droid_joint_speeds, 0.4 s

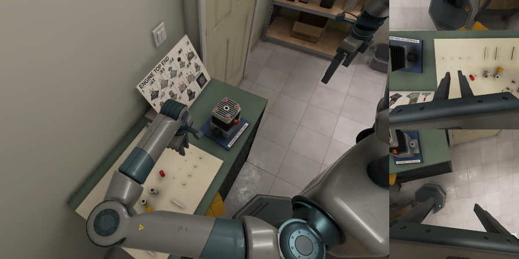R joints 159 -16 130 133 35 51 109, 353 -400 328, 0 0 -100, 0 -100 0, 128. L joints 97 50 -90 117 -83 92 -84, 531 248 193, 0 -1 -100, -47 88 -1, 25. Torso joints 741. Base. Camera 168 412 988, 44 -27 -86, -62 -78 -6

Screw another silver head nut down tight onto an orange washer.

[-0.01, 0.01, 0.01, 0.01, 0.01, -0.02, -0.01, 0.00, -0.11, 0.45, -0.06, -0.05, -0.16, -0.08, 0.20, 0.81, 0.008, 0.000, 0.000, 0.000]
